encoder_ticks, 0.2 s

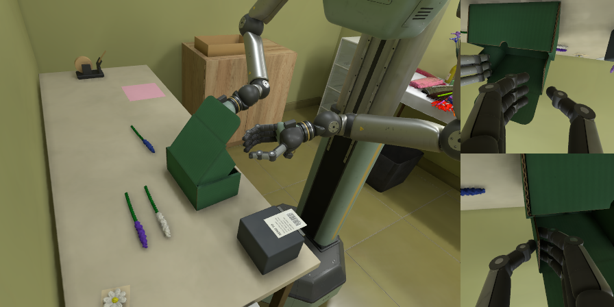R joints 14 40 -83 97 56 -17 -51, 512 -139 135, 94 22 -25, -22 97 2, 0, tips 0 -9 144, 23 7 146, 0 7 146, -23 7 146. L joints 10 31 -91 104 70 -20 -65, 431 47 160, 94 -23 -27, 21 97 -9, 29, tips 0 25 145, 23 -22 147, 0 -22 146, -23 -22 146. Torso joints 922. Base. Camera 840 545 602, -46 -67 -59, -86 50 10
2209,2506,1101,3150,2680,1860,1466,0,0,-9,144,23,7,146,0,7,146,-23,7,146,2163,2399,1010,3235,2845,1821,1304,29,0,25,145,23,-22,147,0,-22,146,-23,-22,146,922,0,0,2048

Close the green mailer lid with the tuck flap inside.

2210,2508,1101,3151,2675,1857,1467,0,0,0,140,23,2,144,0,2,144,-23,-2,143,2096,2382,1067,3295,2843,1830,1323,30,0,25,145,23,-23,147,0,-23,146,-23,-23,146,921,0,0,2048
